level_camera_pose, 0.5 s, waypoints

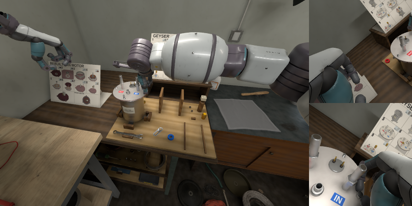R -46 352 528, -1 100 1, 19 -1 98, 0, tips 15 42 133, 36 65 134, 9 56 91. L -413 209 492, -1 100 0, -38 0 -92, 16, tips 24 -33 133, 26 -83 135, 8 -55 93. Base. Head 11 40. Camera 578, 0 64 77, 100 0 0
R488588382499600501519499598000t500500500i500500500m500500500 L397552373499600500462500408016t500500500i500500500m500500500 B500500500 E500500

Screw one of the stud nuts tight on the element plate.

Rt507504499i495497498 L397552373499600500462500408015t500499499
